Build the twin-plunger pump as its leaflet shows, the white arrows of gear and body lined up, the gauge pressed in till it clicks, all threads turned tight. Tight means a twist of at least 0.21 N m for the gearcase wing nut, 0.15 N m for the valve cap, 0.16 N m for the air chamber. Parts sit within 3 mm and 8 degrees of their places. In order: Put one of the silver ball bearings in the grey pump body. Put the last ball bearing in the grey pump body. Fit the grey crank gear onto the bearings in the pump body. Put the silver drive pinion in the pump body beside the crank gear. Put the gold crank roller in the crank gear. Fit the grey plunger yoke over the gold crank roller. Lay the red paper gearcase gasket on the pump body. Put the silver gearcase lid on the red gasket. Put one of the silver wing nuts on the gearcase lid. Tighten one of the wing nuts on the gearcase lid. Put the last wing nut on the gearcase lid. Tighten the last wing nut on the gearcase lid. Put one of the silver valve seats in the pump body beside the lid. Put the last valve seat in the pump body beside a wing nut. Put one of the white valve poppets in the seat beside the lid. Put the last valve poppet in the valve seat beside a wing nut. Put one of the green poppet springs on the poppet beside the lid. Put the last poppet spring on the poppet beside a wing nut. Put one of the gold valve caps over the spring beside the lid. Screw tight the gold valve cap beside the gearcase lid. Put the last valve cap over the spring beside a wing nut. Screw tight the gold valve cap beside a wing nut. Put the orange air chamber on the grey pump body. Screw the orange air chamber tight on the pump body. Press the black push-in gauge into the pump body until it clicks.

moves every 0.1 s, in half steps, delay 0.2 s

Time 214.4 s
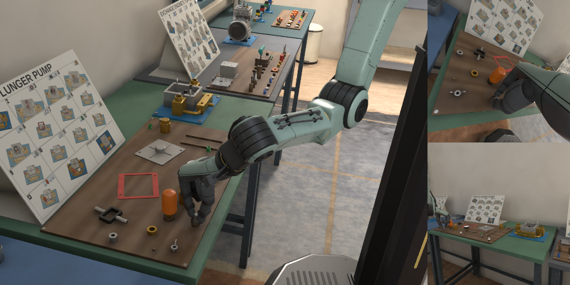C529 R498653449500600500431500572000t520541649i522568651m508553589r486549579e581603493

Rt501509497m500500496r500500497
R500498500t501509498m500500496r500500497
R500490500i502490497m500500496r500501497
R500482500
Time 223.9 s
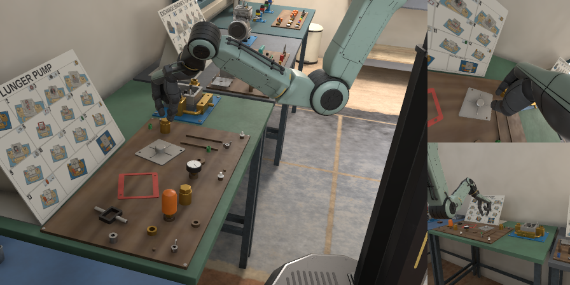C529 R474631524500600501432499573007t520538649i521575650m508552590r487548579e577606516

R499500379497456499500
R499500379498458501500
R501500378498460501500
R501498378497460499500
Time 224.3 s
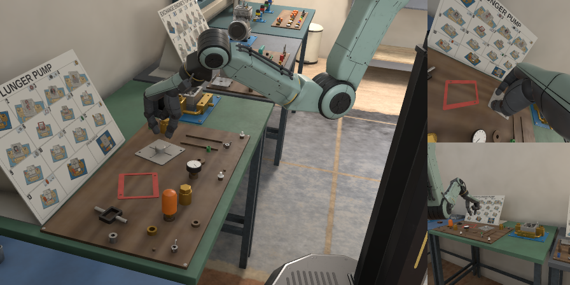C529 R474630495500600501410499543007t520538649i521575650m508552590r487548579e579606510

R500498380497462499500
R499500379498466501500
R500508380498470501500
R501524384497472499500
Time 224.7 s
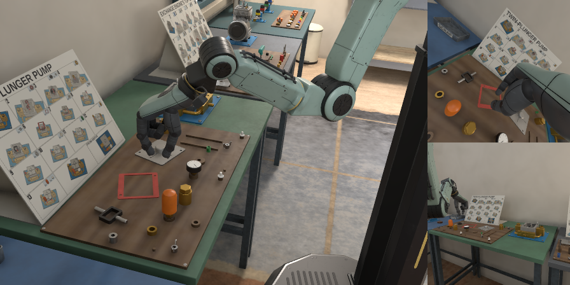C529 R474630472500600501402500519007t520538649i521575650m508552590r487548579e577604506

R501544399497476499500
R500564425496482501500
R499574453496490501500
R502570476
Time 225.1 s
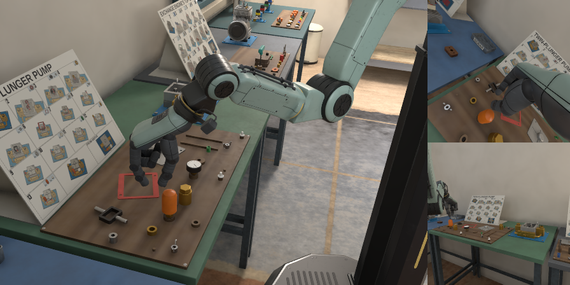C529 R474637445500600501400500496007t520538649i521575650m508552590r487548579e573601497

R502558489
R500544496
R499528498
R500514500
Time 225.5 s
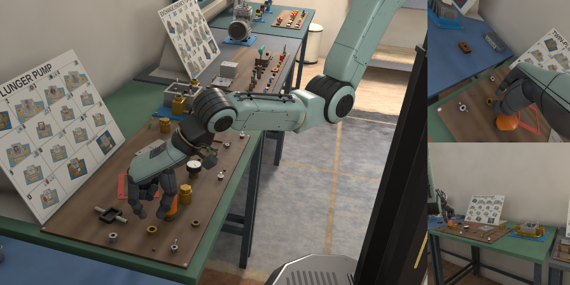C529 R474651440500600500400500494007t520538649i521575650m508552590r487548579e574602497

hold
hold
hold
R501508502t499497500i499503500
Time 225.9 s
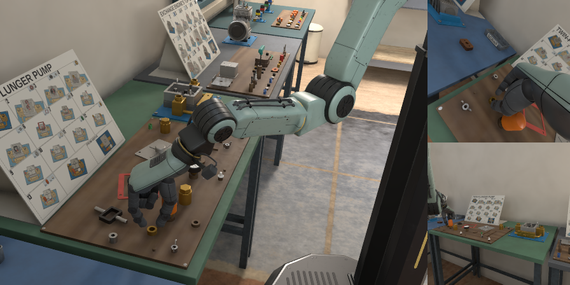C529 R474653440500600500400500494007t520538649i521575650m508552590r487548579e574602497

R501516502t500495500i499505500
R501518502
R500518500t500497500
R500516500
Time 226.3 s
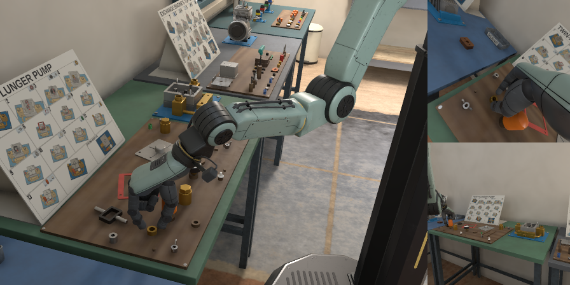C529 R475656441500600500400500494012t520534649i520579650m508552590r487548579e574602497

R500512500
hold
hold
Rt500505500i500497500
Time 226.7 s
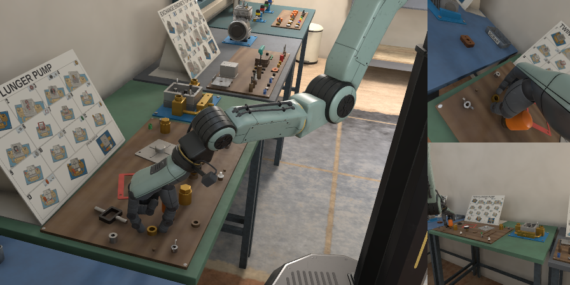C529 R474658440500600500400500494014t519533649i520579650m508552590r487548579e574602497

Rt500506500i500495500
Rt500507500
Rt501508499i501495500
Rt501508499i501495500
Rt500508499i500497500
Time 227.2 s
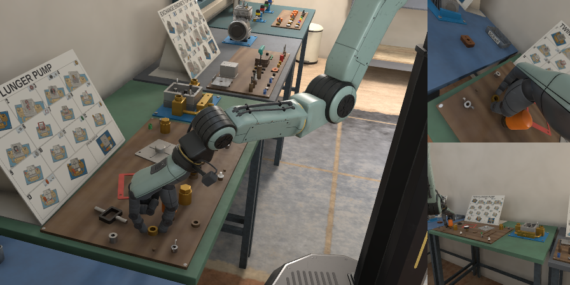C529 R475657440500600499400500494010t519535650i521575650m508552590r487548579e574602497

Rt500507498i500496498m500500499
Rt501512496i501492497m500500496r500500497
Rt501516495i502487496r500500496
Rt502516496i502488497m500500496
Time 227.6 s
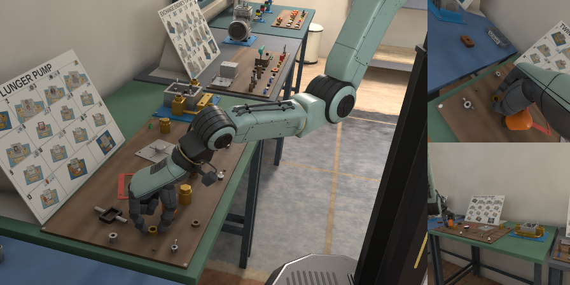C529 R475658440500600499400500494008t519536649i521573650m508553588r487548579e574602497

Rm500500496r500500497
Rm500500496r500500497
R498504501m500500496r500500497
R498496501m500500496r500501497
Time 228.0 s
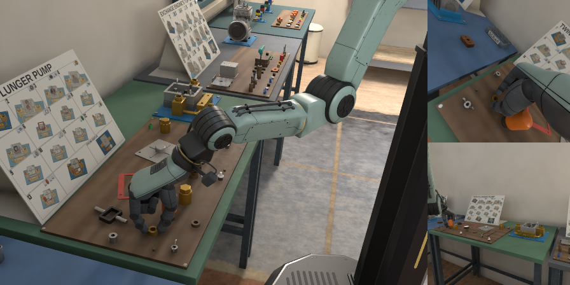C529 R475658440500600499400500494006t519537649i521572650m508553583r487549574e574602497

R498486501m500500496r500501497
R500472500
R503474501t501513496i502487495m500501497r500501497
R502486499
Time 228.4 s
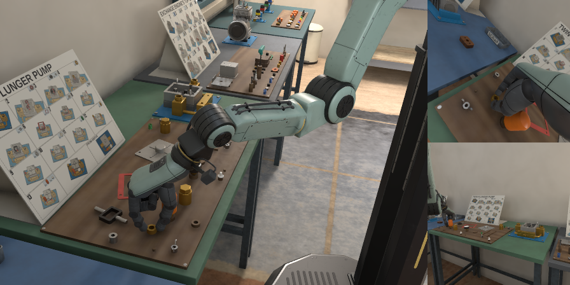C529 R474655441500600500400500494006t520538649i521573650m508553578r487550570e574602497

hold
Ri502488496m500500499r500502499
hold
R501492502
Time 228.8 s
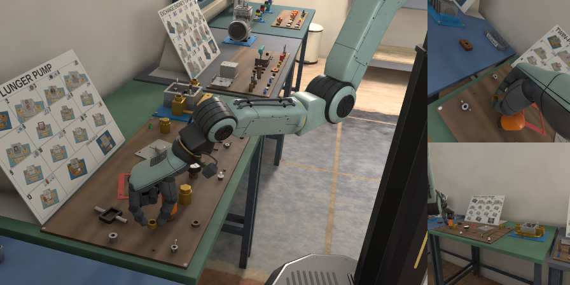C529 R474653440500600500400500494006t520538649i521573650m508554576r487551568e574602497

R501478502
R501466502
R500456504
R500448513
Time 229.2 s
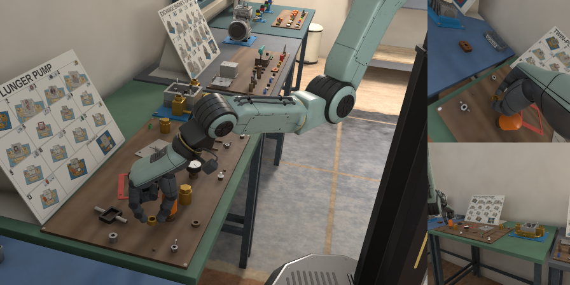C529 R474649441500600500400500494006t520538649i521573650m508554576r487552568e574602497

R500440523
R502440540
R503446559
R503458576500498500500
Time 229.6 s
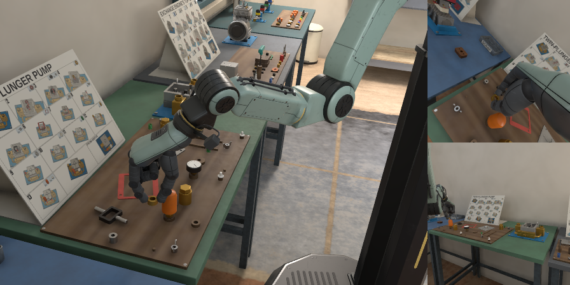C529 R475636446499600500400499494006t520538649i521573650m508554576r487552568e574602499

R503472587
R505488592501498497500
R504496595501496497500
R503500593
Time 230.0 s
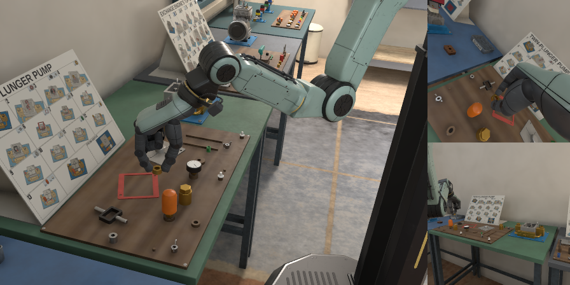C529 R476630464500600499400499492006t520538649i521573650m508554576r487552568e577605506

R505502592502498499500
R504500595
R504500595500498500500
R504500595500496500500
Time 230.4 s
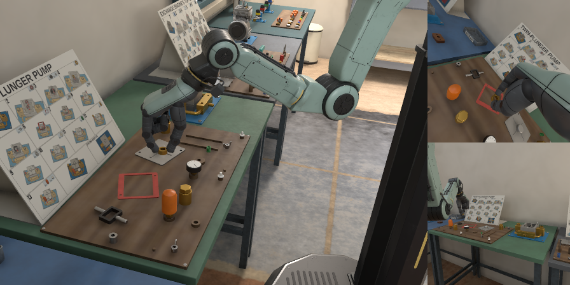C529 R477630485500600500400500490006t520538649i521573650m508554576r487552568e582607514

R505500592502496499500t500513496i502487496
R505500592
R505502592502498499500
R504502595500496500500
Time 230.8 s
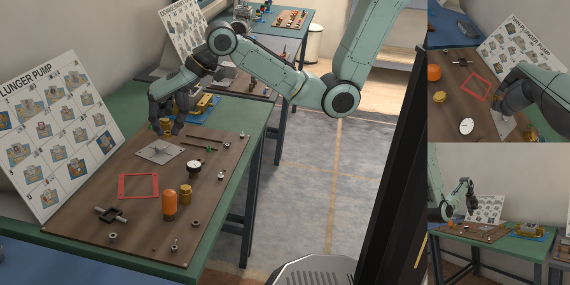C529 R478629506500600499401500488006t520538649i521573650m508554576r487552568e585608519

R504500595500496500500
R504500595502496499500
R503500593
R505500592502498499500
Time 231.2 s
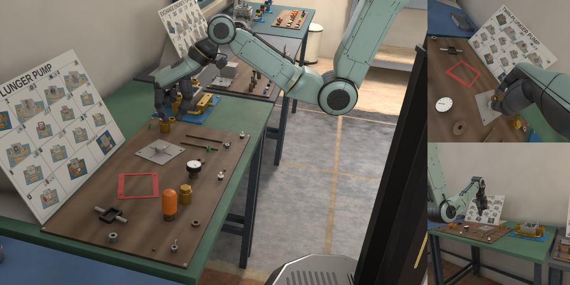C529 R479630526500600499401500484006t520538649i521573650m508554576r487552568e585608524

R505500592502496499500
R504500595
R504498595500498500500
R505500592500496500500
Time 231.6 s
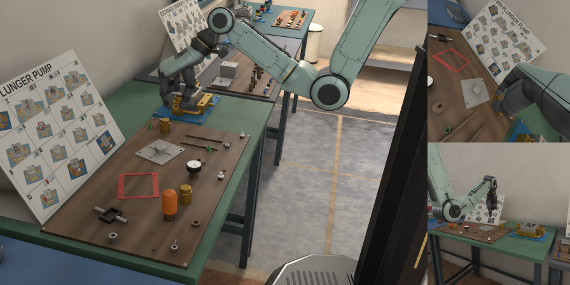C529 R479630547500600500402500482006t520538649i521573650m508554576r487552568e582607530

R503500593
R503500593502498499500
R505498592502498499500
R506498594502498499500
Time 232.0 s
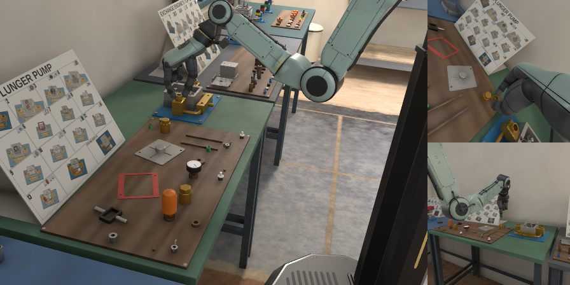C529 R480630568500600499402500479006t520538649i521573650m508554576r487552568e578604538

R504500595
R504500595502498499500
R505500592
R504504590501498502500
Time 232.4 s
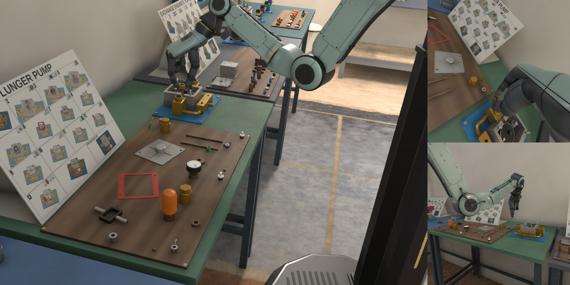C529 R481630586500600500402500478006t520538649i521573650m508554576r487552568e574601546

R504510584501498502500
R505516575
R502524563
R502532546502500499500
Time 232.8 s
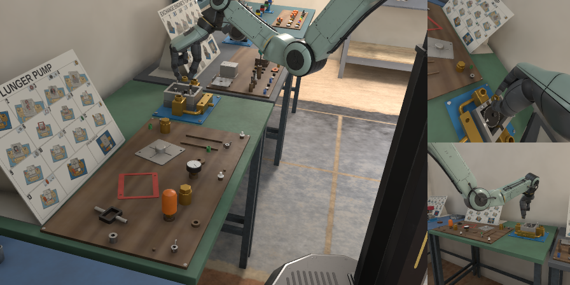C529 R482631605500600499403499476006t520538649i521573650m508554576r487552568e570596557

R502538527
R500536511
R501528502
R500518500
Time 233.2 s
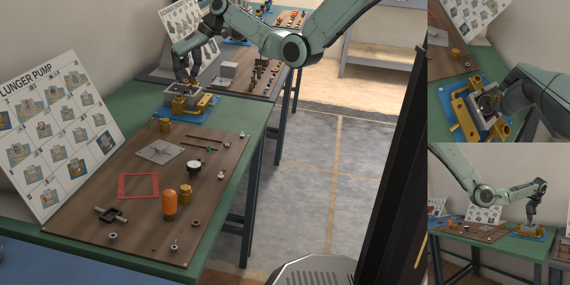C529 R483640614500600500403500476006t520538649i521573650m508554576r487552568e568592564

hold
hold
hold
R499502498
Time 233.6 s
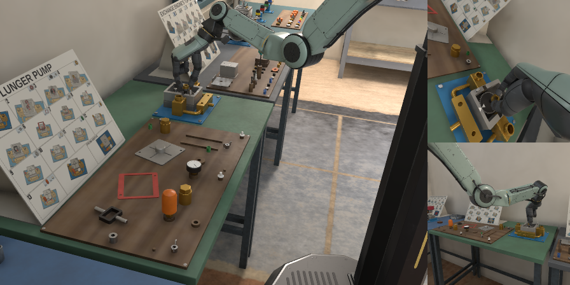C529 R483642615500600500403500476006t520538649i521573650m508554576r487552568e568592563

R501504497
R502506499
R500506500
R500506500
R500506500
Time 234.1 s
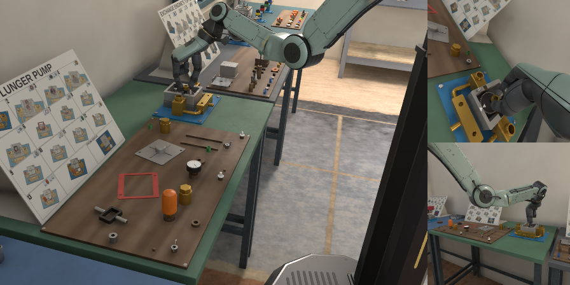C529 R483643614500600500403500476006t520538649i521573650m508554576r487552568e569593563

hold
R500504500
R500506500
R499508498
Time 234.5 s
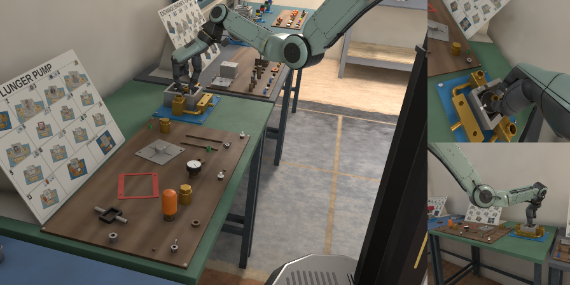C529 R483644614500600500403500476006t520538649i521573650m508554576r487552568e569593563

R499508498
R500508500
R500508500
R500508500
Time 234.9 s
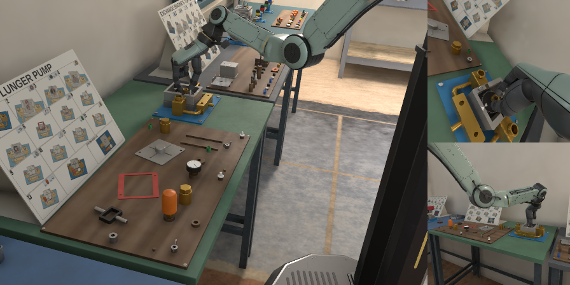C529 R483646614500600500403500476006t520538649i521573650m508554576r487552568e569593563

R502506499
hold
R500500500
Rt500512497
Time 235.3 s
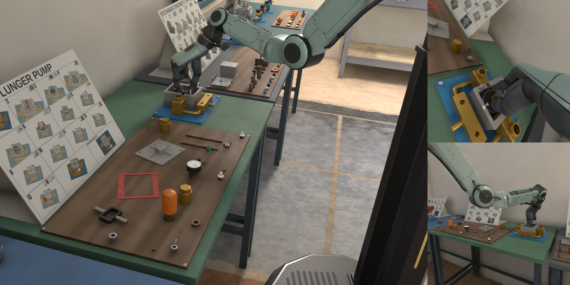C529 R483648614500600500403500476006t520538649i521573650m508554576r487552568e569593563

hold
Rt500506498i501493498
Rt500501500i500501500
Rt500499500
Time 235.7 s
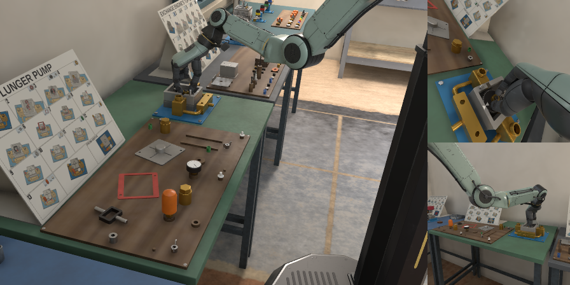C529 R483648614500600500403500476007t519538649i521573650m508554576r487552568e569593563

Ri500501500
Rt500499500
Ri500501500
Rt500497500i499503500
Rt500496500i499504500
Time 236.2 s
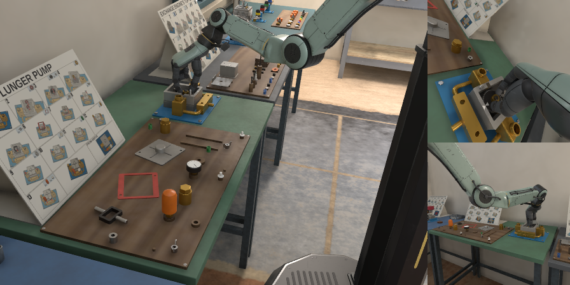C529 R483648614500600500403500476010t519536649i521575650m508554576r487552568e569593563

hold
Rt500499500i500501500
R500492500
R500478500
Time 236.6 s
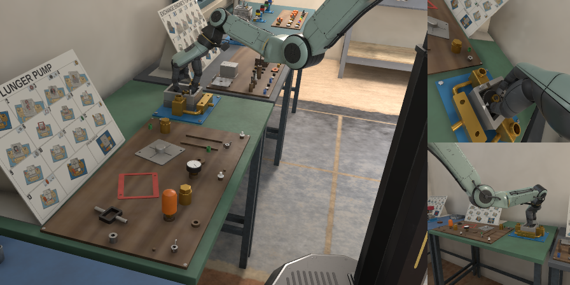C529 R483648614500600500403500476015t519532649i520579650m508554576r487552568e569593563

R499460496m500500502r500498505
R499444492m500499509r500499506
R496438474500498500500m500499506r500499506
R489442449500496500500i500501500m500497506r500499506
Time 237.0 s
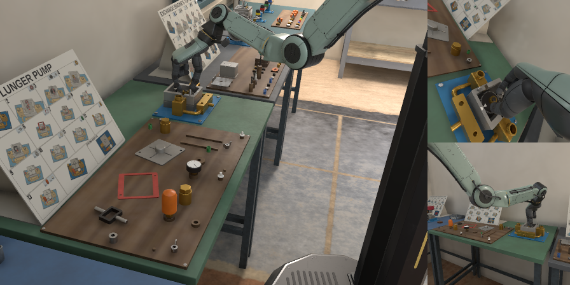C529 R483641614500600500403500476014t519533649i521579650m508554577r487551570e569593562

R483456421499494498500m500498505r500498505
R482478400499490498500r500498505
R479496388497486499500
R478506384498484501500m500501502
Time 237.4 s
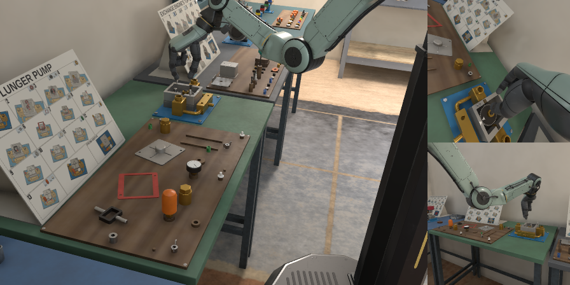C529 R480631604500600501403500474013t519533649i521579650m508551585r487549577e568595558

R479512386498482501500
R479514386498482501500
R477512387498482501500m499501501
R477510389500480500500m499501501
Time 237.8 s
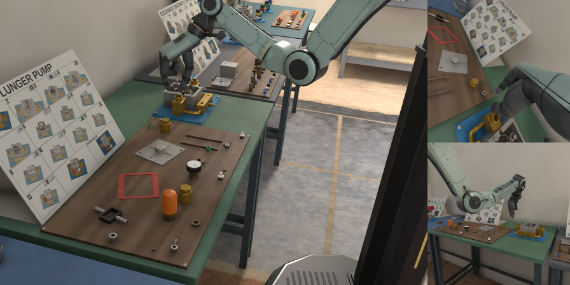C529 R475632576500600501408500461014t519533649i521580650m508551588r487548580e570600544

R479510388500478500500
R479512386498478501500m500501501
R479512386497478499500
R479512386497478499500
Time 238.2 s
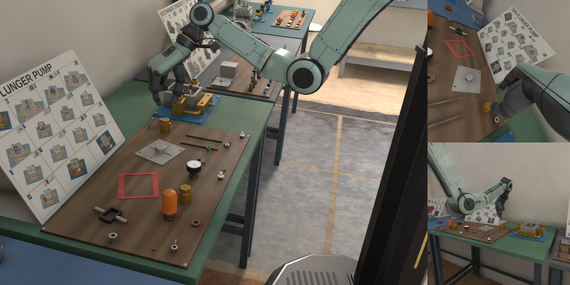C529 R470634550500600501415501447014t519533649i521580650m508552589r487548580e569601536

R477512387498478501500
R477510389498480501500
R479510386498480501500
R479510386498480501500
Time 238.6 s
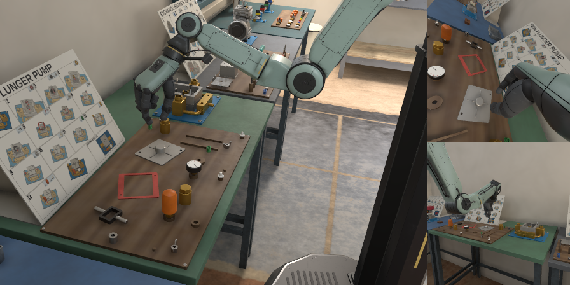C529 R466637525501600501425501434015t519533649i521580650m508552590r487548580e565601529

R479512386498480501500
R477510389499480503500
R477510389499482503500
R479510386498484501500
